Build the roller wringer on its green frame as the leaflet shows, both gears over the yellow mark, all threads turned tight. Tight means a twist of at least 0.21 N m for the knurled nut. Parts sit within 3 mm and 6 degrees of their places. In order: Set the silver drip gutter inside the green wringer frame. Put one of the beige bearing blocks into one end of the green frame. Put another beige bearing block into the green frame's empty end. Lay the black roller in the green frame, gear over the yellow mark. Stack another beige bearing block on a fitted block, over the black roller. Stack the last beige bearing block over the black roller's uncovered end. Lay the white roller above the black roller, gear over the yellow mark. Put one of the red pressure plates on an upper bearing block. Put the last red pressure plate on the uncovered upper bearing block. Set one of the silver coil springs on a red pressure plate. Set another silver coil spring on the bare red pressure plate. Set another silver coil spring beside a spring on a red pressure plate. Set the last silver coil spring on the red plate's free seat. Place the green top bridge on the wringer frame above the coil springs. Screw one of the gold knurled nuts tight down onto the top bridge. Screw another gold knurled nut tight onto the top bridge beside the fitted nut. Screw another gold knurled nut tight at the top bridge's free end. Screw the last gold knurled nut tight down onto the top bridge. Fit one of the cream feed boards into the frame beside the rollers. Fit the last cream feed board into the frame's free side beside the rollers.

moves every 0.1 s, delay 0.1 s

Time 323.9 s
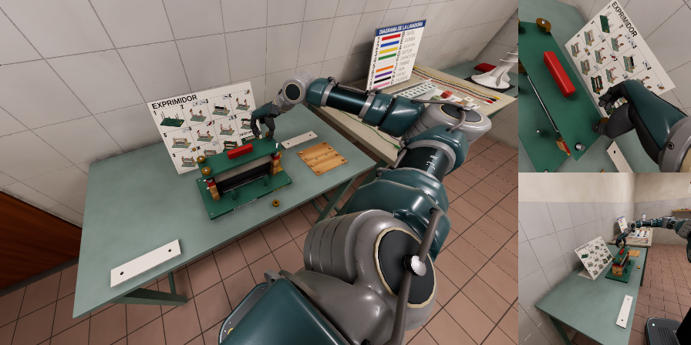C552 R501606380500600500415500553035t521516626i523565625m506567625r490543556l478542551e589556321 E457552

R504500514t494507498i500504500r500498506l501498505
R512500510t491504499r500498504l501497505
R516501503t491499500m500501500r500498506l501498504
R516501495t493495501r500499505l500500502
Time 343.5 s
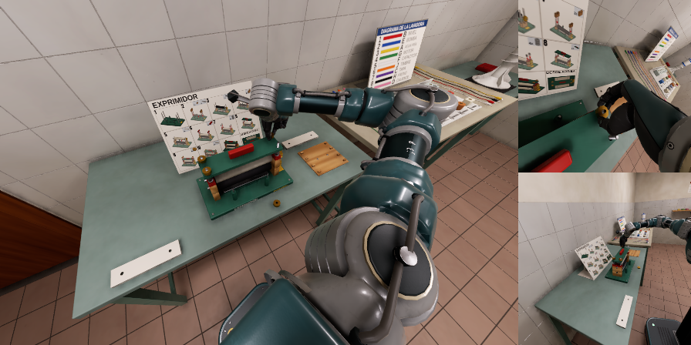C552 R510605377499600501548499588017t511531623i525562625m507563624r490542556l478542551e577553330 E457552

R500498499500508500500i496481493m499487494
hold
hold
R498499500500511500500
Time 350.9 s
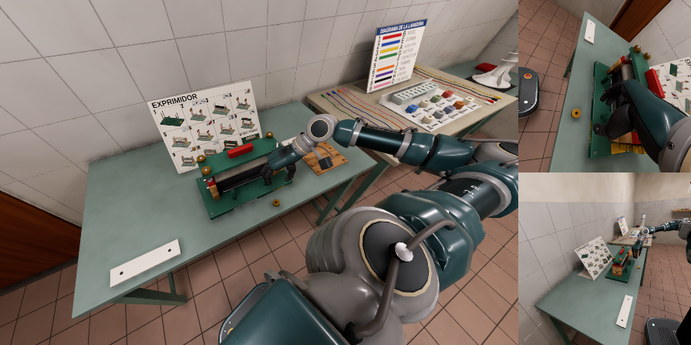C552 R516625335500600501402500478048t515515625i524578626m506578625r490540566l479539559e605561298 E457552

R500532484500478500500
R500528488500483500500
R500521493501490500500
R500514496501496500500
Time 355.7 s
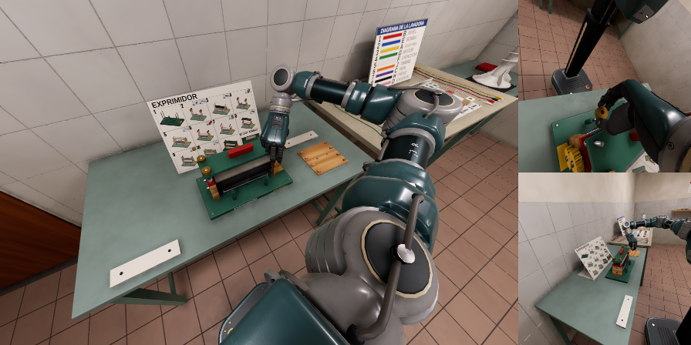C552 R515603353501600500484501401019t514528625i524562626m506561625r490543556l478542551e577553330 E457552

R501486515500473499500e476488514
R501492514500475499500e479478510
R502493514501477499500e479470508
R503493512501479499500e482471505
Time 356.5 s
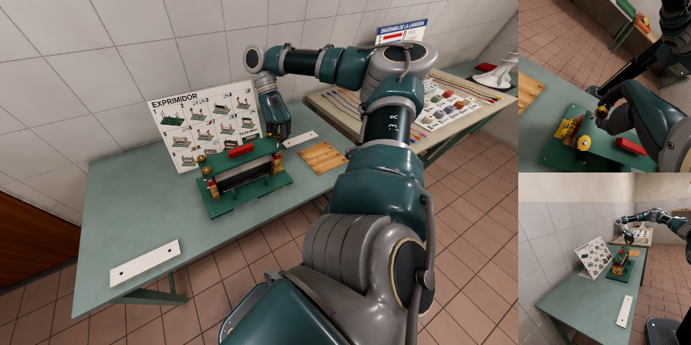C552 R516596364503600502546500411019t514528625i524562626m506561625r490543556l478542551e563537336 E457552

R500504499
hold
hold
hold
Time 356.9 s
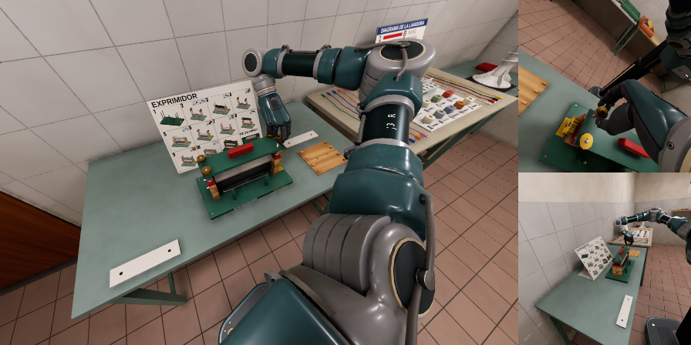C552 R516598365503600503547501412019t514528625i524562626m506561625r490543556l478542551e563538336 E457552

hold
hold
R500499497
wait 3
R501502499500499499500
R501504500500499498500
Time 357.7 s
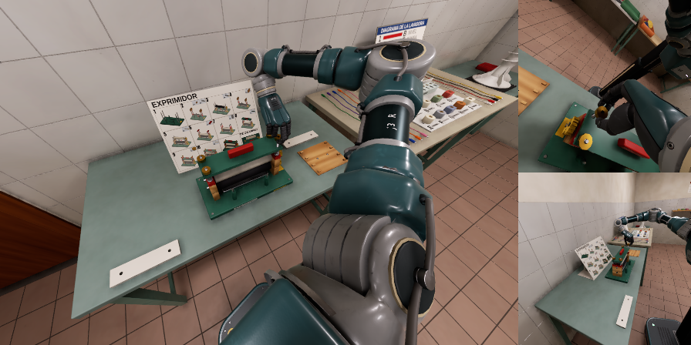C552 R516598364503600503547501412019t514528625i524562626m506561625r490543556l478542551e563538336 E457552

R500505499500500498500
R499504499
hold
R500500498
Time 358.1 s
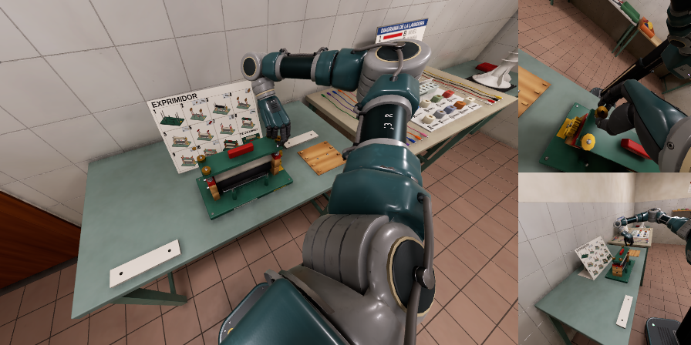C552 R517600365505600503547500412019t514528625i524562626m506561625r490543556l478542551e562538337 E457552

hold
hold
R500503499
R500507499
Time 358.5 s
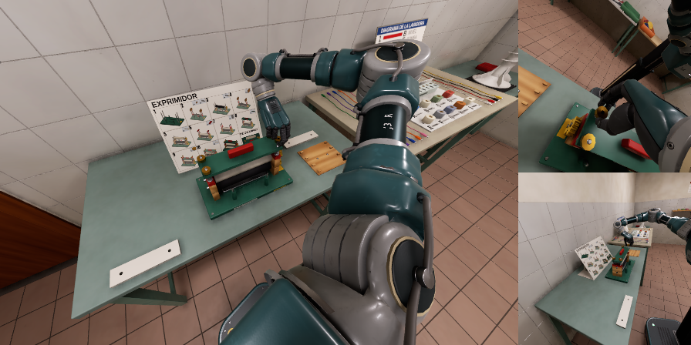C552 R517600365505600503547500412019t514528625i524562626m506561625r490543556l478542551e562538337 E457552

R500508498
R500506498501503500500
R500503498501519500500
R500500499500536500500
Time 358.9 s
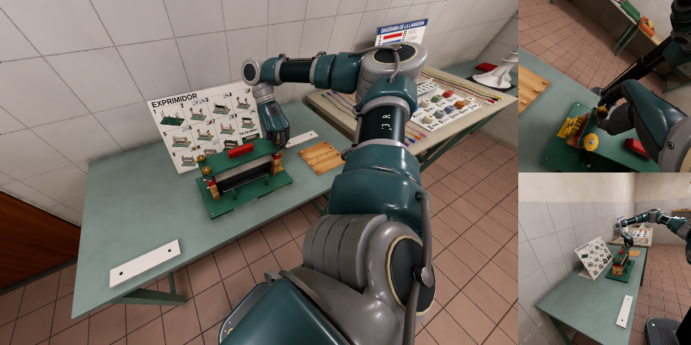C552 R517603365505600503543500410019t514528625i524562626m506561625r490543556l478542551e563540337 E457552

R500500499500545500500
R500500499500547500500
R500499499500547500500
R500499499500544500500
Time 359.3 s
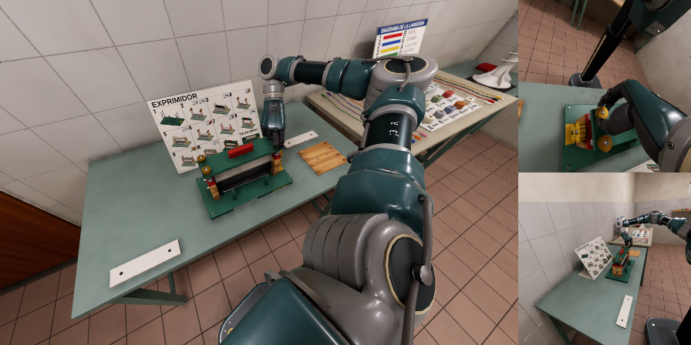C552 R516603365506600498470500405019t513528624i524562626m506562625r490543556l478542551e572545333 E457552

R500500499500527500500
R500499499500510501500t505517495
hold
R500500498501500500500
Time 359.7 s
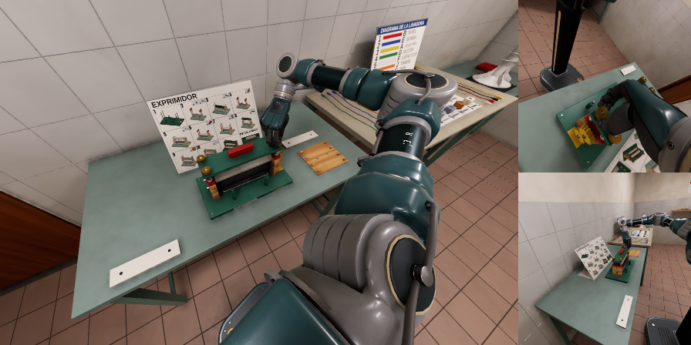C552 R516603365505600496447499415019t513528624i524562626m506562625r490543556l478542551e577548330 E457552

hold
hold
R501502490502498503500t504513497i499491497m500495498
R502504481504497505500t501504499i500497499m500498499
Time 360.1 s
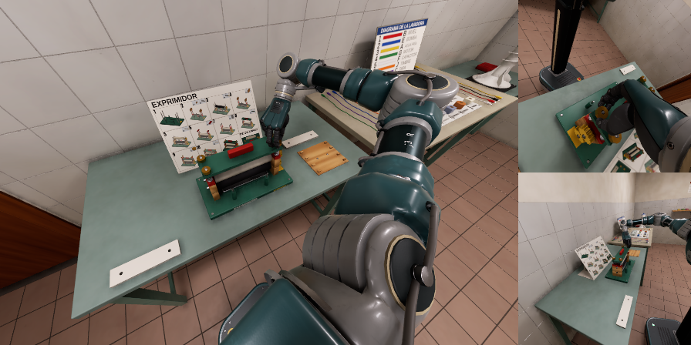C552 R516604365505600497448500415019t513527624i524561626m506561625r490543556l478542551e578549329 E457552

R501504478503496504500t501502500i500503501m500502501
R498502478500496502500t502505499i500507502m500504501
R490500483499495500500t499506499i500506501m500505501
R486500489500495500500t497505499i500504500m500504500
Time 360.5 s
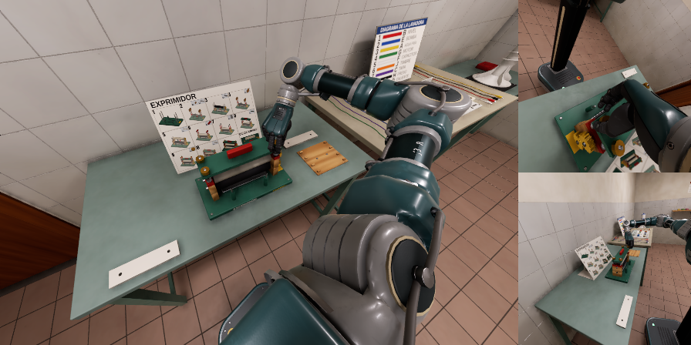C552 R515605357500600500453500412027t518521625i523563626m506563625r490543556l478542551e581552326 E457552

R485500497500496501500t495501499i500507499m500506500r500499501l500499501
R487500504500496501500t494497499i500508499m500506500r500499502
R490500510500496500500i500505499r500498506l501498505
R495500514500496500500t492491500i500502500r500499504l500499504
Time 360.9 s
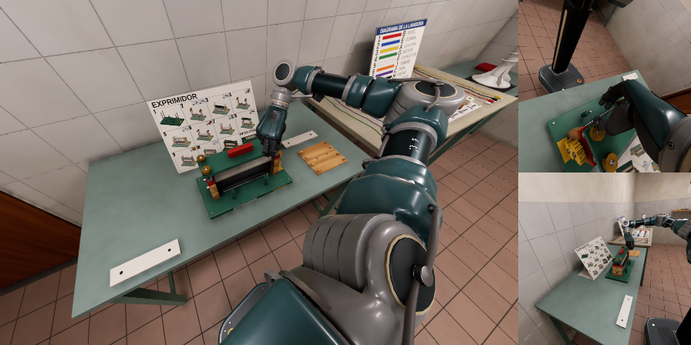C552 R511605358500600500458500409024t517531623i524571625m506569625r490542558l478541552e578549330 E457552

R503501515500495500500t494487501r500499507l501499506
R509502513500495500500t497485502
R513501507500496500500t501487502r500499504l501499504
R514499501501496500500t503492501l500500502
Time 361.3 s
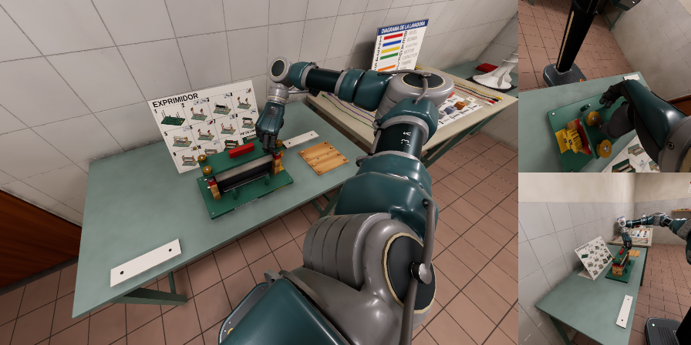C552 R513605362500600500463500407036t510519624i523571626m506570625r490541565l479540558e576548331 E457552

R512498494501496500500t504501501l500500501
R508498489500496500500t503506500
R504499487500496500500t503508500
R500499485500497500500t502509500
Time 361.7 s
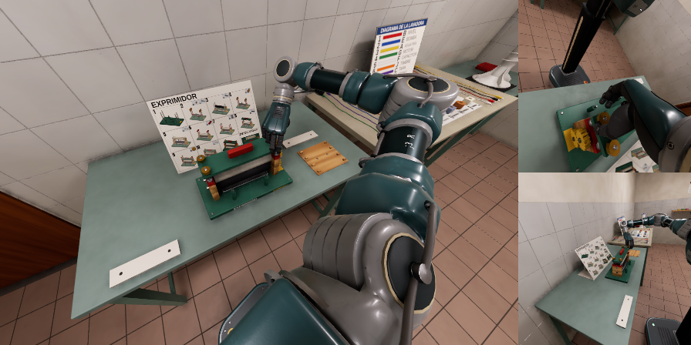C552 R517605360500600501468500405041t513514625i523571626m506570625r490540566l479539559e579550329 E457552

R495499484500497500500t502512499
R490499486500496500500t499514499
R486500493500495500500t496515498
R485500500500496500500t494510498
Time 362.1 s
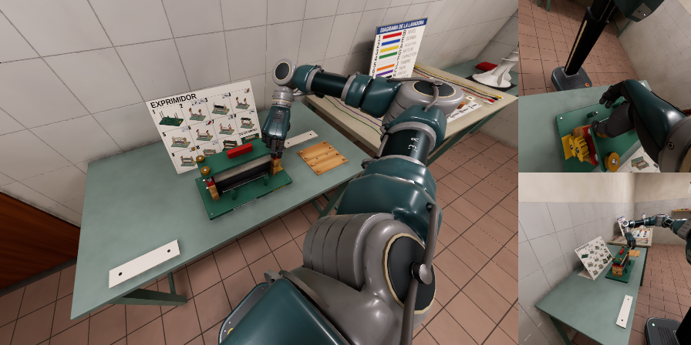C552 R515605356500600501473501404032t521523625i523571626m506570625r490540566l479539559e578550329 E457552

R488500507500496500500t492504499
R493500512500496500500t493498500
R500500514500496500500t495494501
R506500513500496500500t497490502
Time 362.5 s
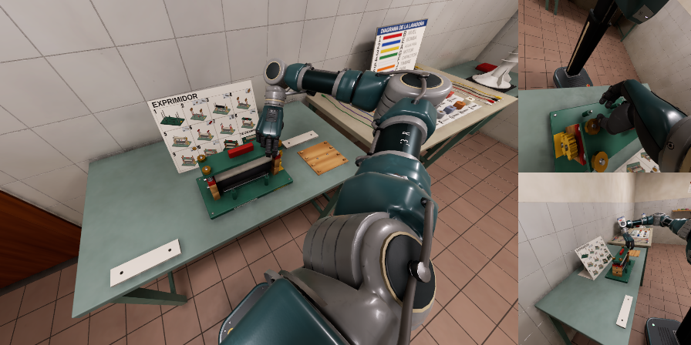C552 R512605360500600501480501402020t512535622i523571626m506570625r490540566l479539559e574548333 E457552

R511500509500496500500t500488502
R514500505500496500500t503487502
R515501498500497500500t507489502
R514501492500497500500t510494502
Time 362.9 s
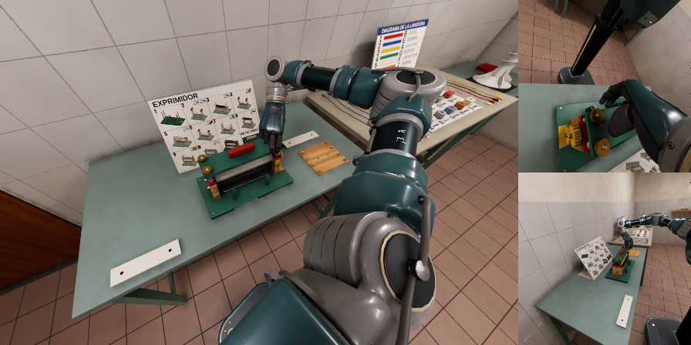C552 R516605362500600501485500401033t507522623i523571626m506570625r490540566l479539559e575548332 E457552

R510500486500496499500t510500501
R504499484500496499500t508505500
R496499485500497500500t504507500
R492499487500497500500t501509499
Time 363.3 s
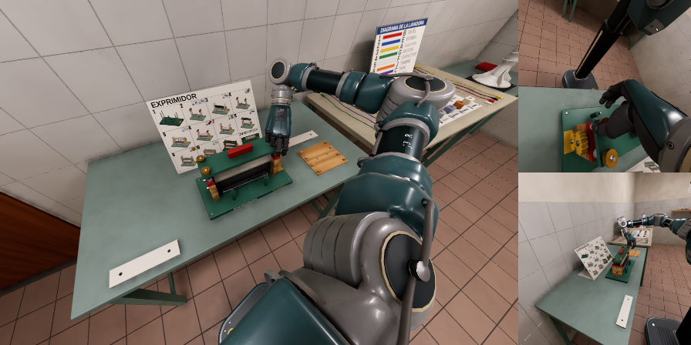C552 R519605358500600501490501400040t519515625i523571626m506570625r490540566l479539559e577550330 E457552

R489499491500496500500t498510499e493493504
R486499497500495500500t495510499e487491508
R486499504500495501500t493506499
R488501510500496501500t491500500
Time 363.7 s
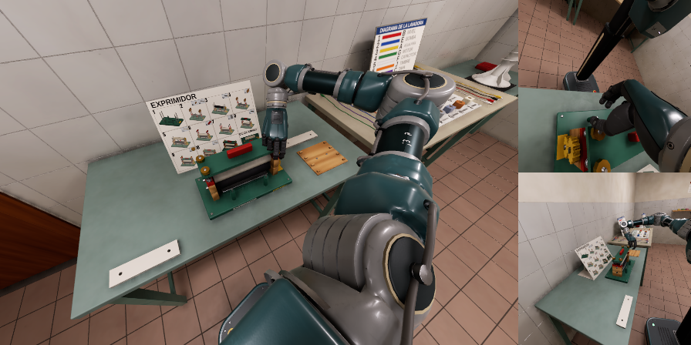C552 R515605356500600501496501400025t526530623i523571626m506570625r490540566l479539559e573547332 E457552

R495501515500496500500t489493501
R501501516500496500500t487487503
R508502514500496500500t490482504
R513502510500496500500t495478504
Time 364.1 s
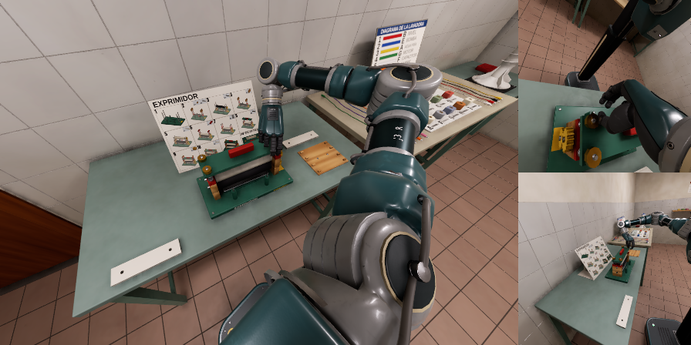C552 R514604361500600500501500400019t511536621i523571626m506570625r490540566l479539559e571546335 E457552

R515502503500496500500t501482502
R515500495500497500500t506489501
R510498488500497500500t507496501
R505498485500496499500t507502501
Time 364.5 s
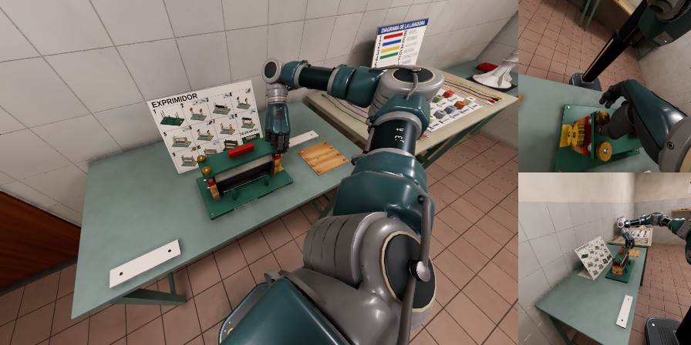C552 R520605360499600500507500400044t511511625i523571626m506570625r490540566l479539559e573548332 E457552

R499499485500496499500t505507500
R495500485500496500500t503512500
R491500488500496500500t499516499
R487500493500496500500t495519498
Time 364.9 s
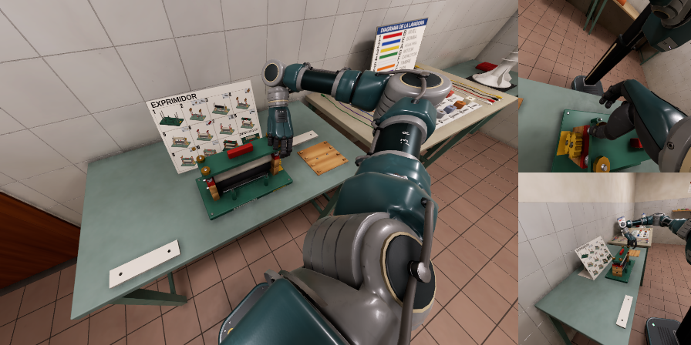C553 R519605356500600501512501401046t523509625i523571626m506570625r490540566l479539559e574548331 E457552

R484499500500495501500t490518498
R484500507500495501500t487511498
R490501513t486501500
R497501517t489493501e488494506
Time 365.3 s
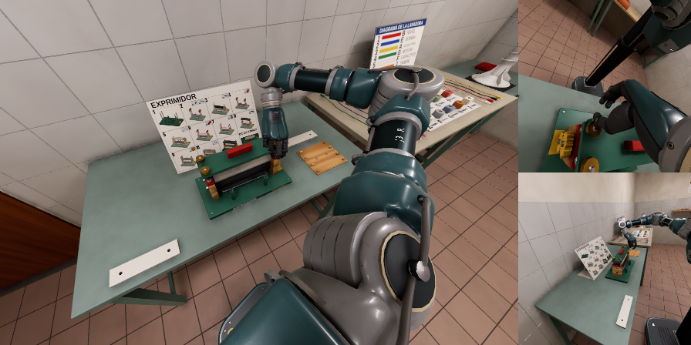C552 R514605358500600501517501402018t519537621i523571626m506570625r490540566l479539559e569546335 E457552

R504501519t493488503e491494504
R508500519t498484504
R507500512t502484503
Rt505489502
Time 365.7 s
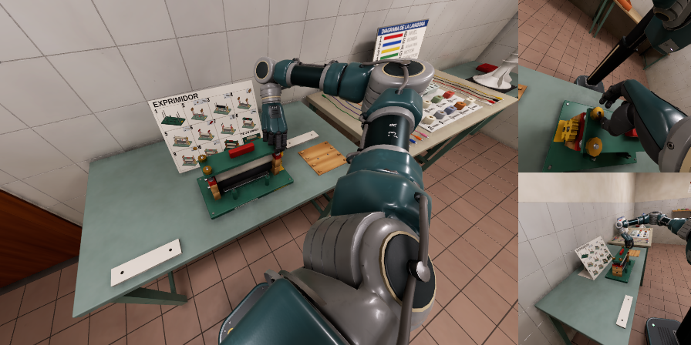C552 R517605365500600500518500402031t509524624i523571626m506570625r490540566l479539559e567545335 E457552

R500498498t505497501
R499498498t505502500
R499498499
R499493499
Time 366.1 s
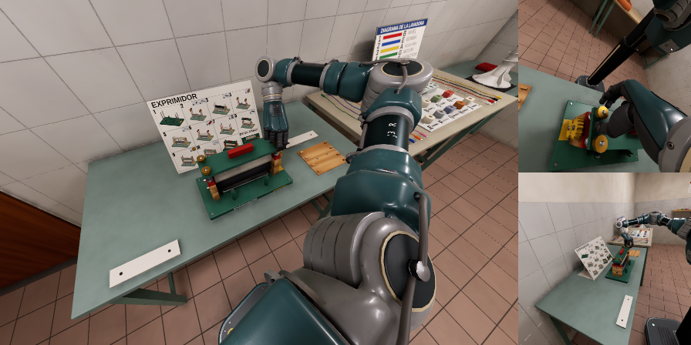C552 R516604365500600500518500402033t514522624i523571626m506570625r490540566l479539559e567545335 E457552

R500488499t501501500
R500487498
R500490498
hold
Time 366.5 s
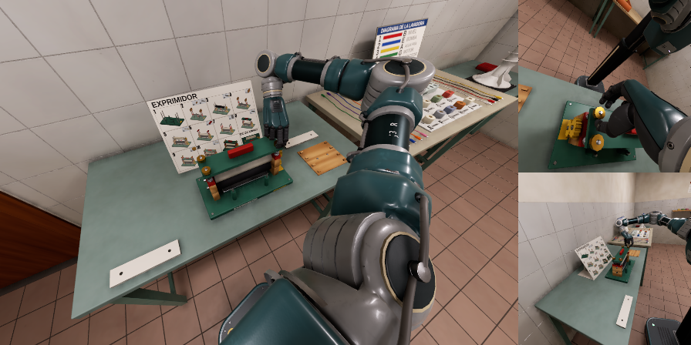C552 R516600365500600501518501402032t515523624i523571626m506570625r490540566l479539559e567544335 E457552

hold
hold
R500503498
R500506498
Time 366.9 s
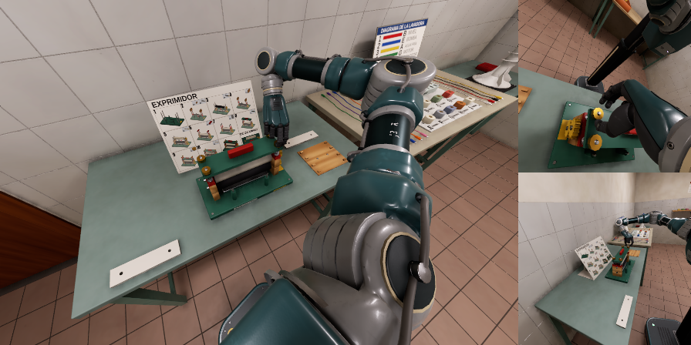C552 R516600365500600500518501402032t515523624i523571626m506570625r490540566l479539559e567544335 E457552

R500508498
R500508499
R500506499
R500505498
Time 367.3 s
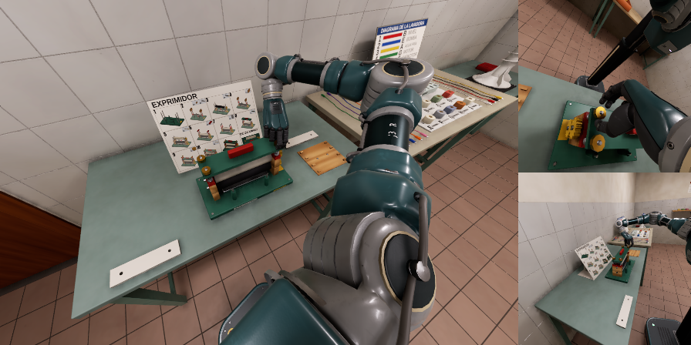C552 R516603365500600500518500402032t515523624i523571626m506570625r490540566l479539559e567545335 E457552

hold
hold
hold
R506500492
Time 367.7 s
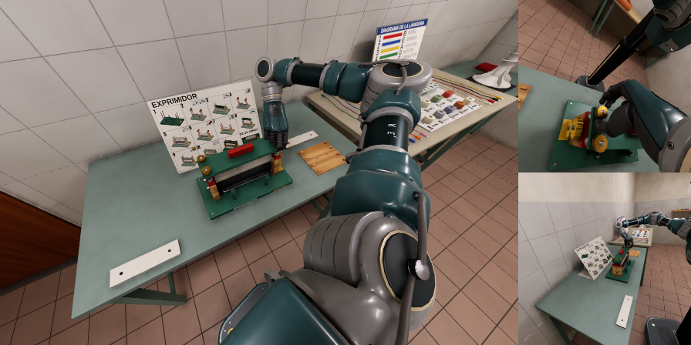C552 R516605365500600500518500402032t515523624i523571626m506570625r490540566l479539559e567545335 E457552

R511501486
R511500484
R507499483499500500500t501505500
R501499483t500510499
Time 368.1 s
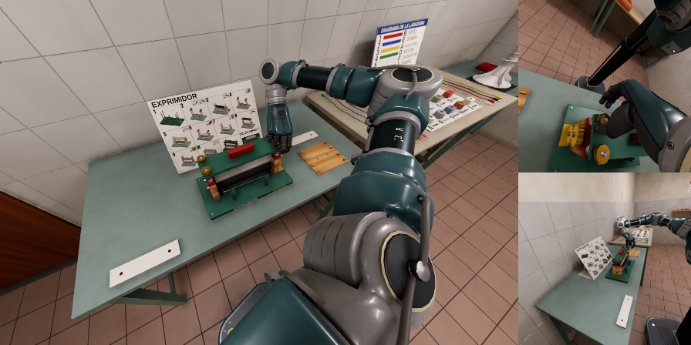C553 R520605360500600501518501402041t516515625i523571626m506570625r490540566l479539559e573547332 E457552

R494499484t498512499
R488499488t495513498
R484499493t492511498
R478499498t490506499e485491508
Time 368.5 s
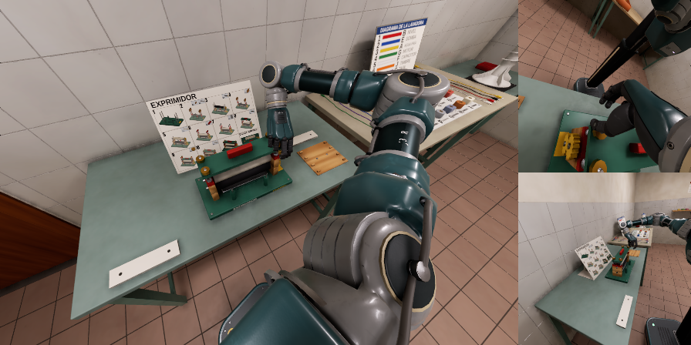C552 R517605355500600500517500401025t521530623i523571626m506570625r490540566l479539559e572548333 E457552

R477500504t490499500
R486500514t493495500
R498500521t500494501
R510498519t503494501
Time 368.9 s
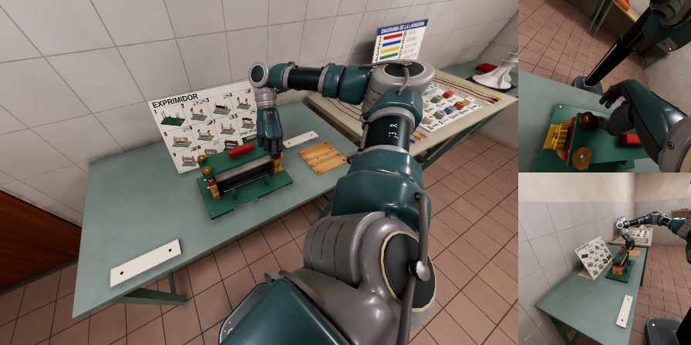C552 R512605361500600500518500402027t511528623i523571626m506570625r490540566l479539559e566545336 E457552

R516497513
R512498506
hold
hold
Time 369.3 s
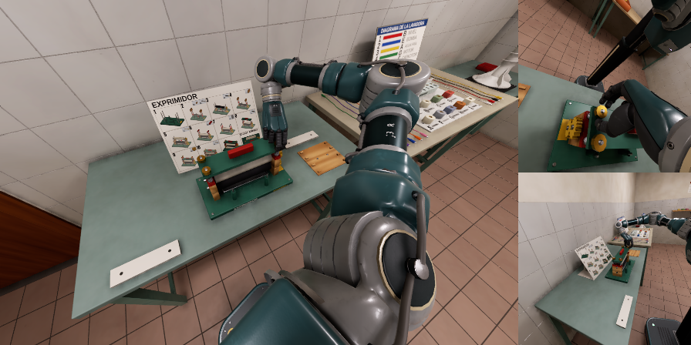C552 R516605365500600500518500402031t515524624i523571626m506570625r490540566l479539559e566545336 E457552

hold
R500499498t500503500i500497500m501498500
R501498498501500500500t500505500i500494500m501496500
Rm500496500
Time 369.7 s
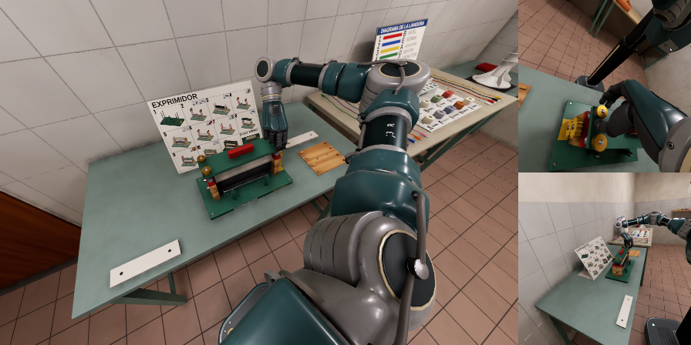C552 R516605365500600500518500402029t515525624i523569626m506569625r490540566l479539559e567545336 E457552

R500499498t500504500i500494500m500495500
R499500498t500499500i500494500m500495500
R499500498500503500500i500499500
R500500498500521500500t501511497i499495498m500497498l500500499
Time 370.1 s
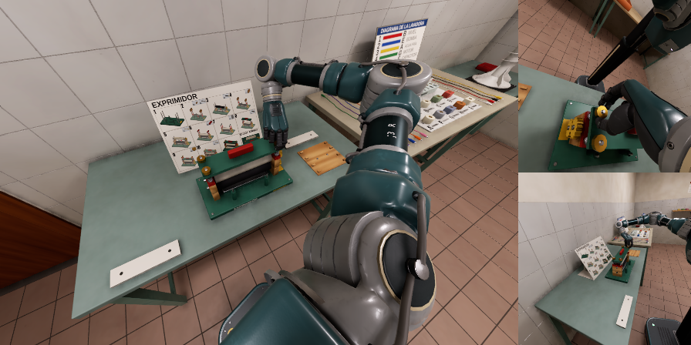C552 R516605365500600500517500402022t515527624i524564626m507564625r490540566l479539559e567545336 E457552

R500500499501541500500t502523493i498490496m499493496r500500497l500500497e521506489
R500500499501551500500t504531489i498485495m499489495l501500497
R500499498500553500500i498485495r500500497
R500499498500553501500t506525491m500491496r500500497l501501498
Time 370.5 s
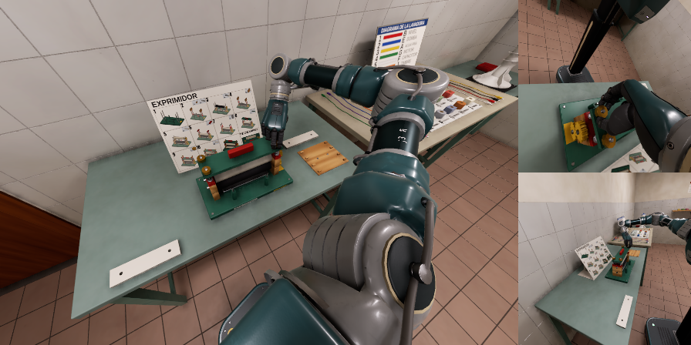C552 R516604365501600501459501409018t513530624i524564625m506562624r490540563l479539557e579550328 E457552

R499499498500553501500t507527489i497484494m500490495l501501498
R499500498501552500500r500500497l500500498
R499500498501552500500t507528489m499490496r500500497l500500498
R499499497501549501500l500500498e525527467
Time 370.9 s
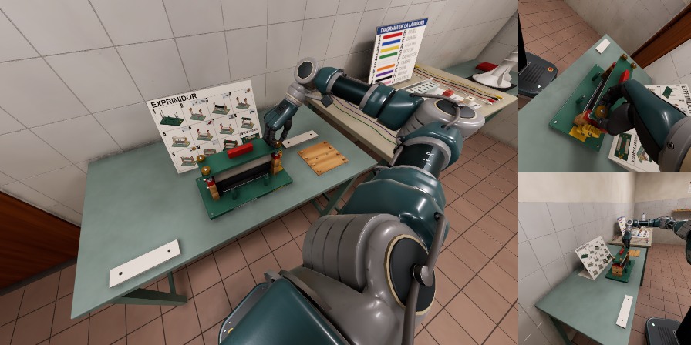C552 R516604365501600501403501474017t513530624i524563625m506562624r490540560l479540554e593560315 E457552

R499499498500545501500
R499499498500543500500t508528489r500501498l500501498
R499499498501543500500
R499499498501544500500e508509484
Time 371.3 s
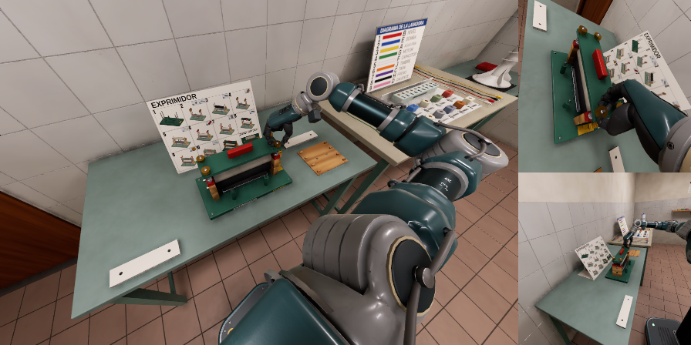C552 R516604365500600500405500532017t513530624i524563625m505562624r490540558l479541552e600567305 E457552

R498499498501544500500r499501499l500501499
R498499499501543499500
R498499499501543499500e497493508
R498499499501544500500t508528489r500502499
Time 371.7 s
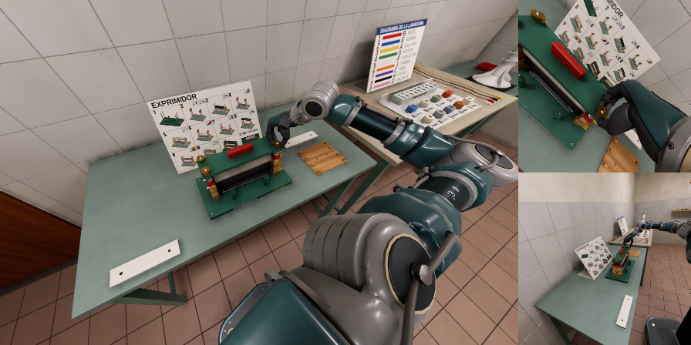C552 R516605365500600500444500583017t513530624i524563625m505562624r490541556l478542551e600567304 E457552

R498499499500544500500
R498499499500543499500
R498499500501541498500
R499499500501526499500t511528489
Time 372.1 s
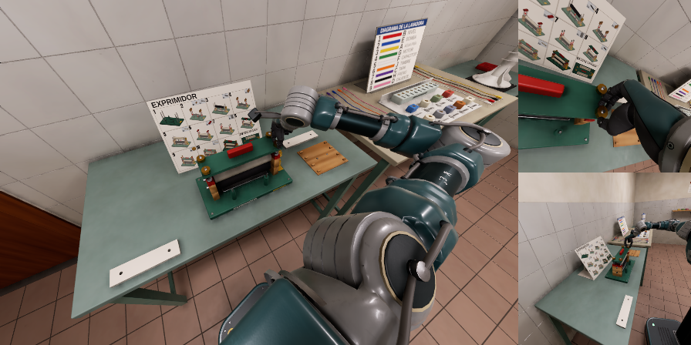C552 R516604365499600500504500600017t511530623i524563625m505563624r490543556l478542551e593560316 E457552

R499499500501510499500
Rt515528489m500489495
hold
R499498500500503499500t516530488i497485495m500488495
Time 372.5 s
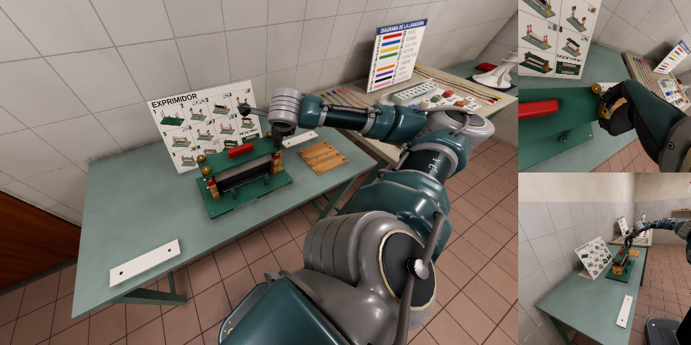C552 R516604365499600501520499598017t509531623i524562625m506563624r490543556l478542551e591558318 E457552

R499498500500515499500t516532486i497484494m500487494
R499498500500527499500t516532486
R499498500500521498500t517532486i496483493m499487494
hold
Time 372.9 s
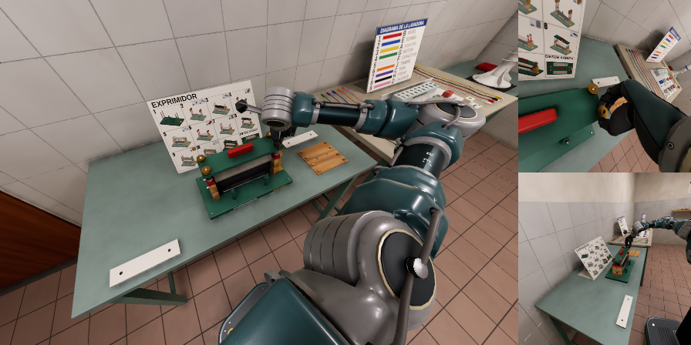C552 R516604365500600500543500590016t509531623i525561625m507563624r490543556l478542551e586555323 E457552

hold
R499498500500512500500t519533485
R499499500500521500500
R499499500501516499500e488491508
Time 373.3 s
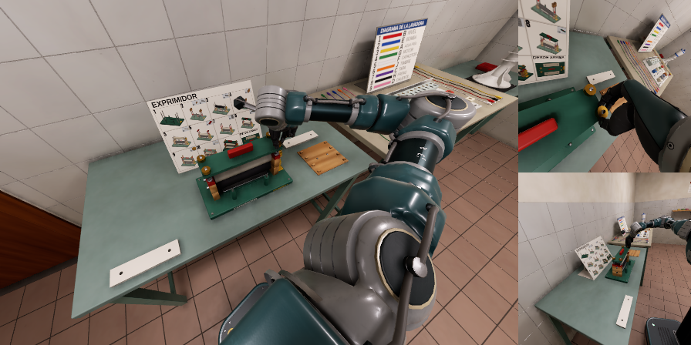C552 R516605365500600500555500584017t508531623i524561625m506563624r490543556l478542551e582553327 E457552

Rt521533485
hold
hold
R499498500500501500500t512518495i498491497m500493497
